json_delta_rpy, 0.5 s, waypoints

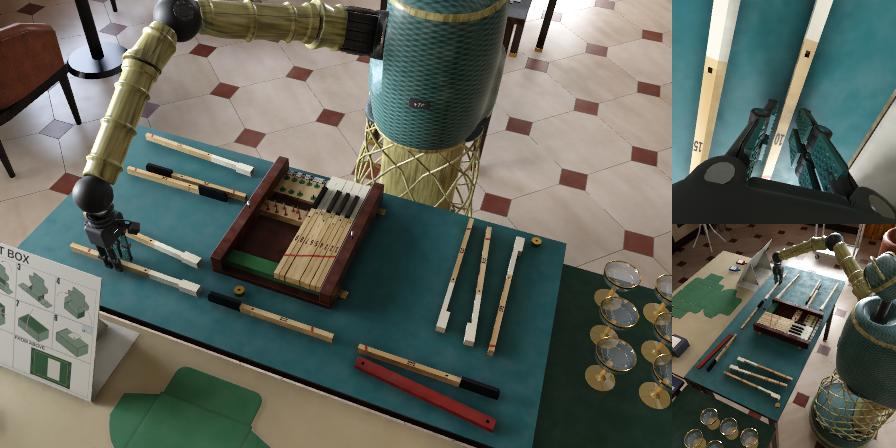R 825 -637 829, -1 0 -100, 100 -9 -1, 26. Base. Camera 1642 158 2050, -66 -18 -73, -28 96 2

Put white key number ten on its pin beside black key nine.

{"arm": {"position": {"x": 0.3, "y": -0.3, "z": 5.9}, "rotation": {"roll": 0.1, "pitch": 0.0, "yaw": 0.4}, "grip": 0.00}}
